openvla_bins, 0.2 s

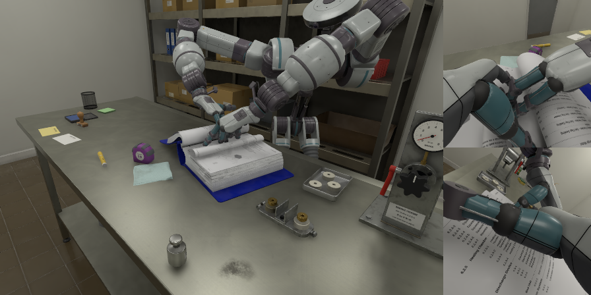R -28 -45 1072, 3 98 21, 52 16 -84, 107, tips 155 3 40, 30 130 153, 6 130 154. L 6 -29 1014, -28 60 75, 82 -25 51, 83, tips 22 14 152, 30 -130 154, 8 -50 80. Camera 477, 1 -91 -41

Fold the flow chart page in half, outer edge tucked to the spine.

128 129 128 128 128 128 228 128 128 128 128 128 128 128 128 128 128 128 128 128 128 128 179 128 128 128 128 128 128 128 128 128
